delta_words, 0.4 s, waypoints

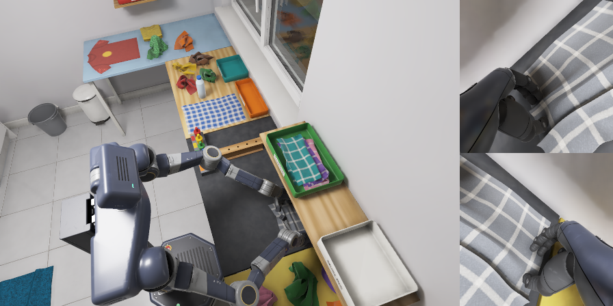R 284 1323 374, 1 100 1, 95 -1 31, 38, tips 15 21 124, 24 73 125, 6 73 125, -10 41 66, -21 39 60. L 226 1323 575, 2 100 1, -98 2 -22, 28, tips 15 -26 124, 24 -70 125, 6 -69 125, -10 -40 65, -21 -39 59. Base. Camera 1338, -5 82 57, 100 6 0

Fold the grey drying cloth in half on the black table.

R down 3 close 8t500509499i499496499m500496500r500500498l500500498 L right 2 down 2 close 4t500494499i499503500m500504499r500500499l500500500 B500500500
